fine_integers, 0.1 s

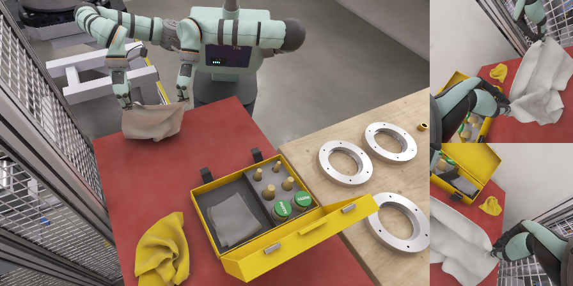R 487 -314 214, 0 0 -100, 99 12 0, 0, tips 14 31 105, 18 43 105, 7 42 106. L 435 -144 213, 0 0 -100, -100 10 0, 0, tips 13 -35 105, 19 -44 105, 2 -38 105. Base. Camera 1039 -32 792, -59 0 -81, -5 100 3
48670,-31358,21437,-20819,-23492,-66,0,1365,3141,10535,1773,4259,10548,708,4240,10569,43522,-14352,21272,21130,-23244,101,0,1302,-3462,10475,1886,-4415,10542,220,-3846,10460,0,0,0

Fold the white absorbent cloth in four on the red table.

48022,-29502,23598,-20844,-23452,-69,0,1584,6219,9038,1585,2498,9664,378,3214,9979,42406,-12412,23534,21452,-22988,-36,0,1636,-6214,9043,1568,-2619,9641,394,-3119,9989,-5,1,0
